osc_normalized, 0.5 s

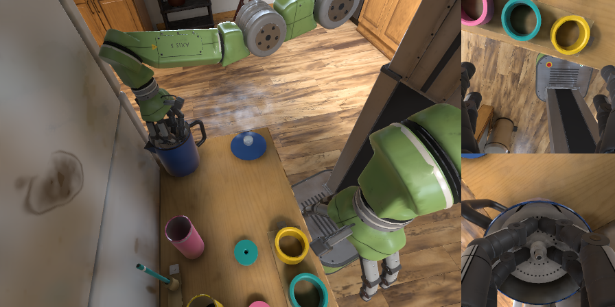R 586 -232 142, -12 12 -98, 71 71 0, 0, tips 18 -7 146, 18 7 146, -18 16 146, -18 -16 146. L 403 219 201, 0 0 -100, 0 -100 0, 126, tips 18 74 147, 18 -74 147, -18 -74 147, -18 74 147. Base. Camera 592 257 630, -19 -57 -80, -90 43 -9

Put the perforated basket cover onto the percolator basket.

[0.000, 0.000, 0.000, 0.000, 0.000, 0.000, 0.59, 0.000, -0.082, 0.007, 0.000, 0.076, 0.006, 0.000, 0.038, 0.006, 0.000, -0.049, 0.012, 0.000, 0.000, 0.000, 0.000, 0.000, 0.000, -1.00, 0.000, 0.000, 0.000, 0.000, 0.000, 0.000, 0.000, 0.000, 0.000, 0.000, 0.000, 0.000, 0.000, 0.000, 0.000]
